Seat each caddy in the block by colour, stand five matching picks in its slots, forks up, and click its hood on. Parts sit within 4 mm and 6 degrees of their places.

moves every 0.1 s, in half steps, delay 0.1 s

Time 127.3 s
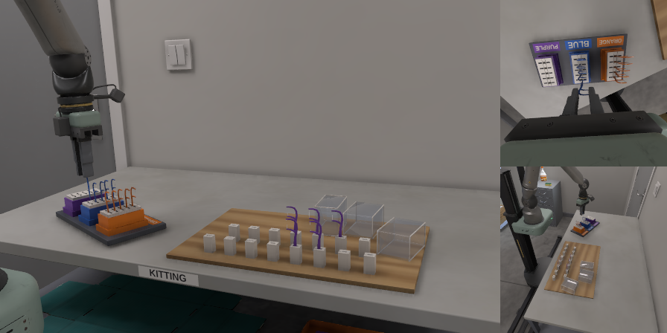C514 R414563501501600498567498426018e406447433

R499510503
R500510500
R499510498
R499512498
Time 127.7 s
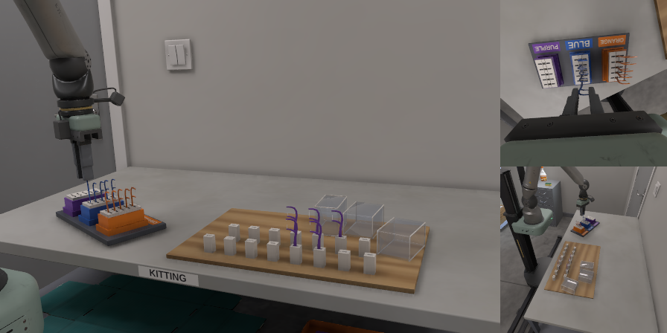C514 R413565502501600498566498425018e407447434

R500512500
R502512499
R502510499
R500510500
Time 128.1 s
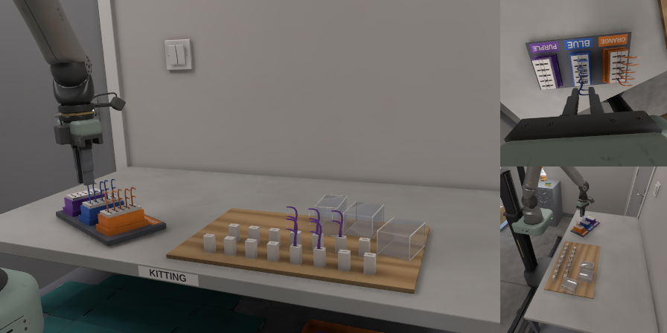C514 R414567501501600498566498425018e408448436

R500512500
R500512500
R500510500
R500510500
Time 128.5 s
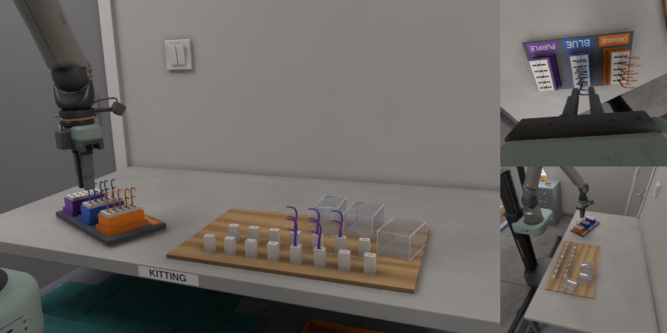C514 R414570501501600498566498425018e408449437

R500512500
R500512500
hold
hold
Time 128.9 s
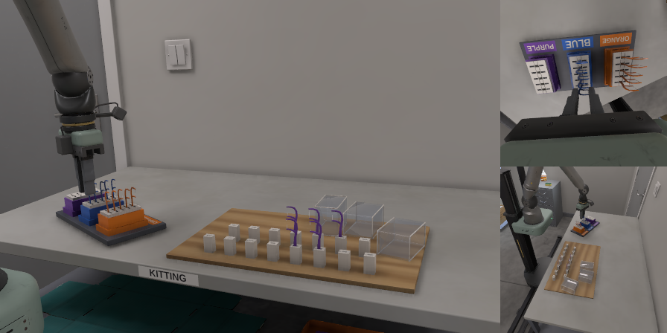C514 R414572501501600498566498425018e409449439

hold
R500500500500500500510
hold
hold
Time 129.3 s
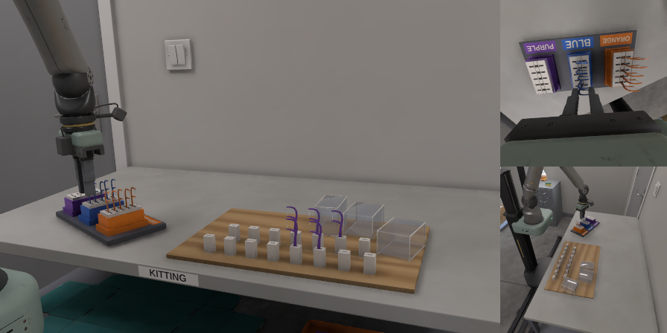C514 R414572501501600498566498425029e409449439

hold
R500496500
R500482500
R502464499
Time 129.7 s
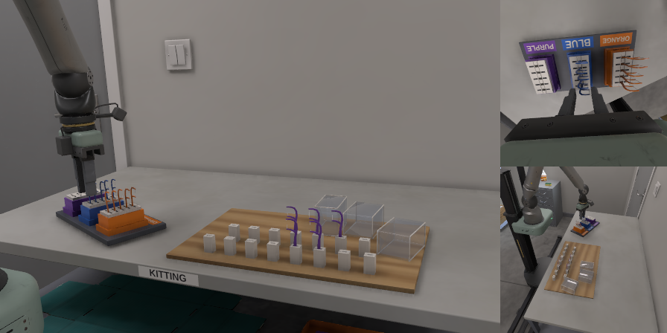C514 R414572501501600498566498425028e409449439

R508446497
R522440490500498500500
R552450478500494500500
R579466466500488500500
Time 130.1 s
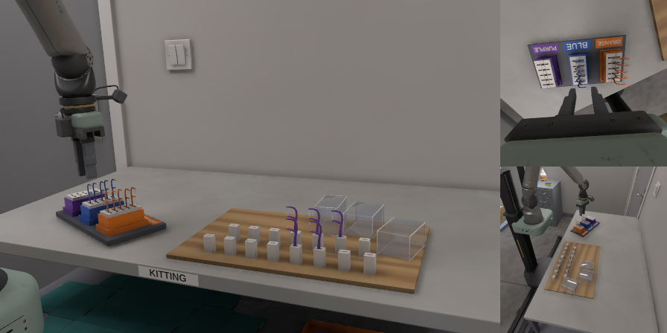C514 R416562500501600498567498425028e406446431

R598484459500486500500
R606494457500486500500
R606498457500486500500
R605500455499486498500
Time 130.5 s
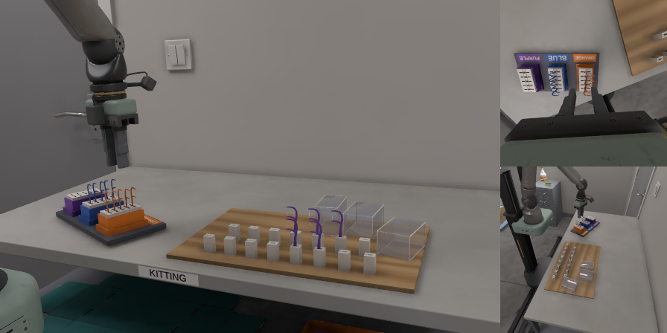C514 R436557492501600499573499432028e409445425

R607502454499484498500
R608500456499484498500
R608500456499486498500
R608500456499486498500
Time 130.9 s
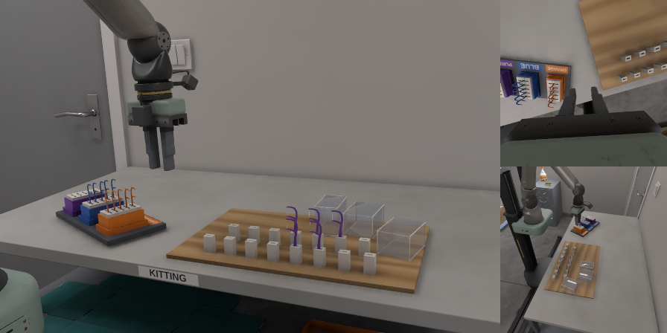C514 R460557483502600499581498441028e415446424

R608500456499484498500
R605502455499484498500
R606502457500486500500
R608500456500486500500e559520494
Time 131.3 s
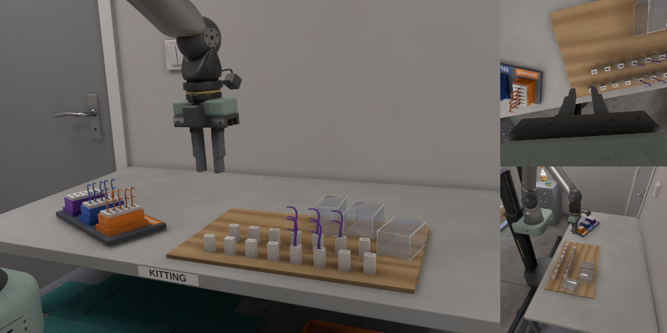C514 R484557473502600499587497451028e425448424

R606502457499486498500
R597508457499488498500
R582518467
R563528474499498498500
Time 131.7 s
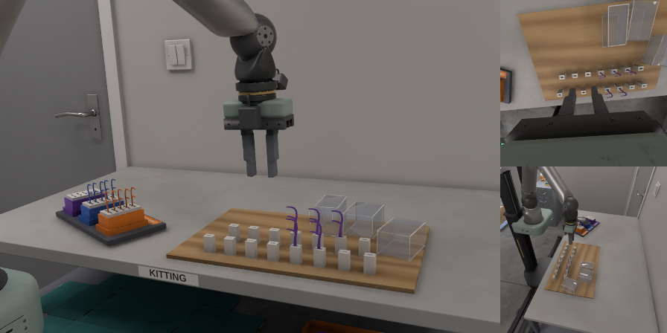C514 R506558464502600499592498460028e438454424

R537534485
R517534494
R506526498
R500518500
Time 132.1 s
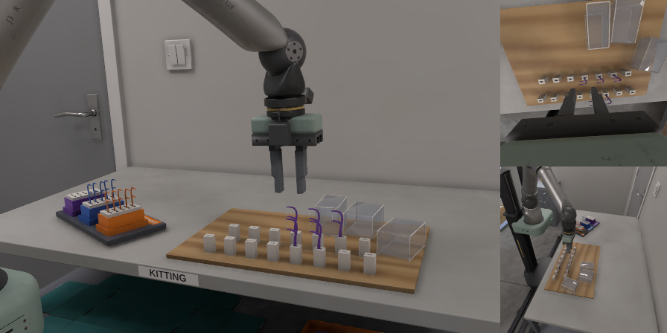C514 R516565460503600499592497461028e446459425

R498510501
hold
R500500500
hold
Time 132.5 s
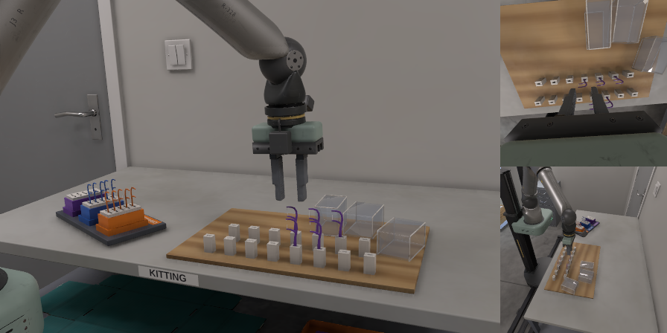C514 R516567460503600499592497461028e447459425

hold
R498512501
R498524501
R498532501
R498534501
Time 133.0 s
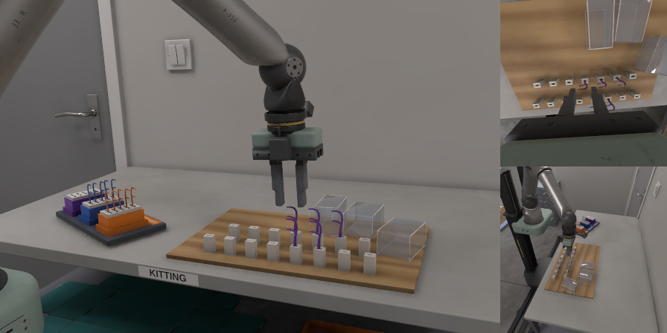C514 R516571460503600499592497461028e448460426

R500530500
R502518499
R500508500
hold
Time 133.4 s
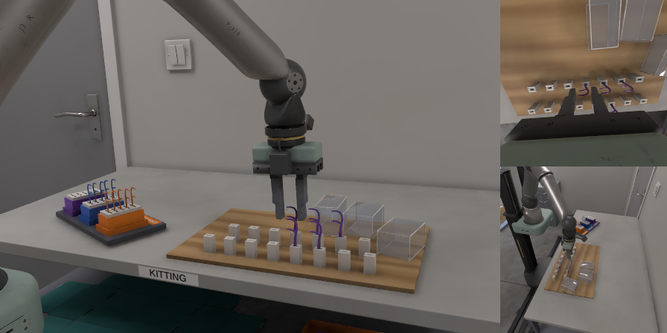C514 R516576460503600499592497461028e450462427

hold
hold
R500500500500500500488
hold
hold
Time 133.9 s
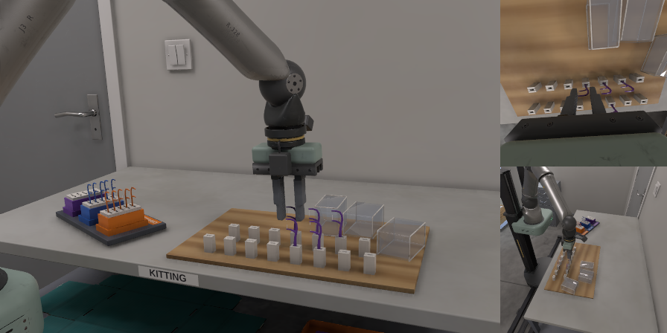C514 R516576460503600499592497461019e450462427

hold
R500490500
R500474500
R498450501
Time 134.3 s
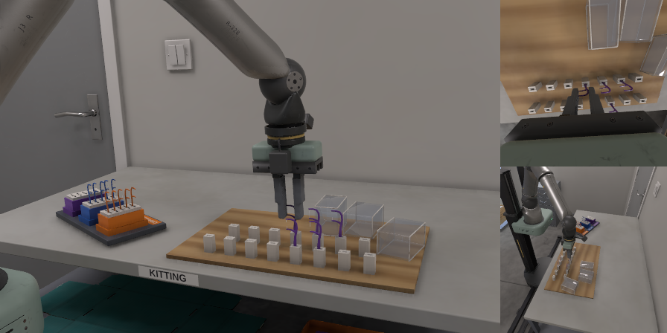C514 R516575460503600499592497461019e450462427

R497422503
R482406510501490502500
R459406521501470502500
R435424533500450500500
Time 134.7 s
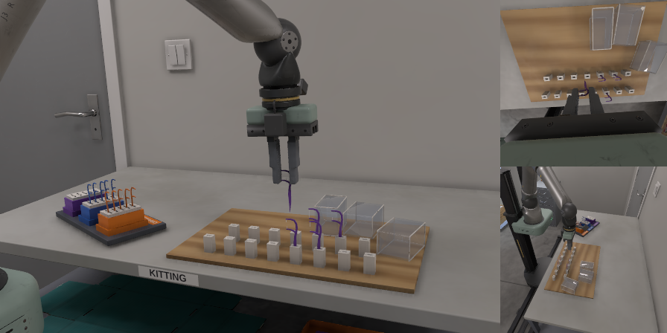C514 R513557461503600500594497467019e443457424

R412452546501434502500
R398476555499424503500
R395490556499422503500
R393498557501422502500
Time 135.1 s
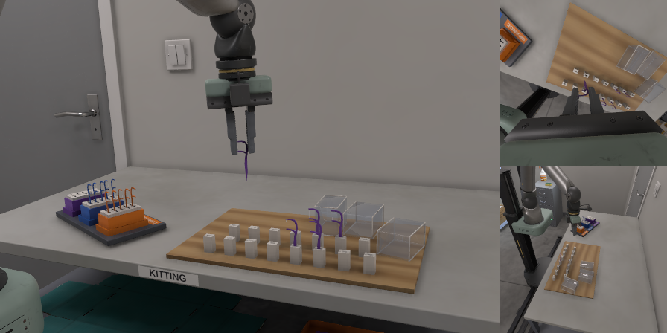C514 R493548472502600500598498518019e430449421

R392500555501420502500
R392500555499420503500
R393500557499422503500
R395500556499422503500
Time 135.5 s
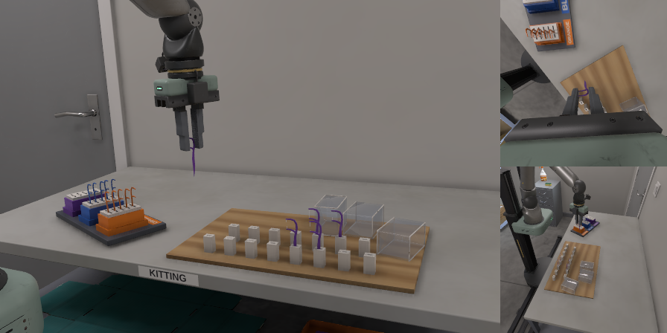C514 R469548484501600501570499571019e421446420

R392500555501420502500
R392500555500422500500
R395500556498422501500
R395500556498422501500
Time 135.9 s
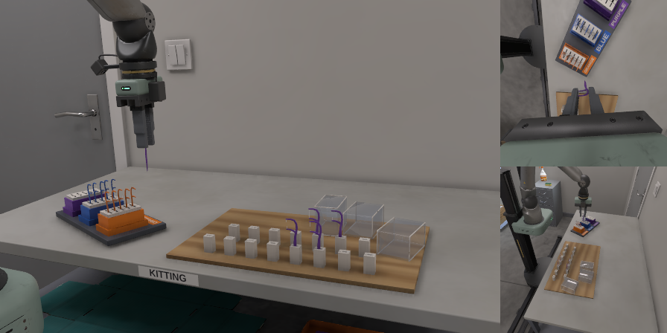C514 R445547496500600500517500599019e415445422

R394500554498420501500e505506521
R394498554498422501500
R395500556500422500500
R396506553500434500500
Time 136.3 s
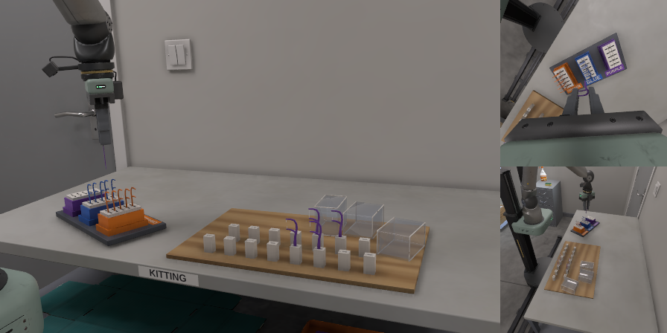C514 R421547508501600498457502590019e416447427

R405514548500456500500
R427528540501478502500
R454544525501492502500
R477550512
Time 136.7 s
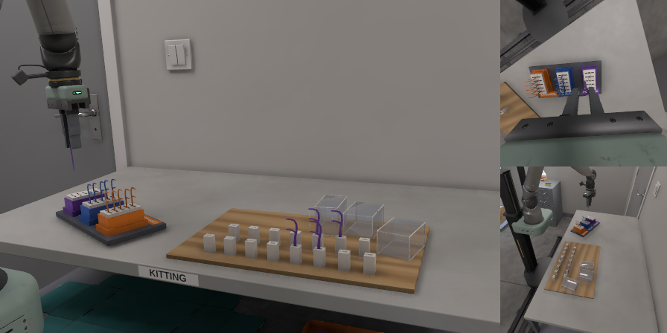C514 R403552517501600498433502574018e417451438

R491546503
R500534500
R502522499
R502512499
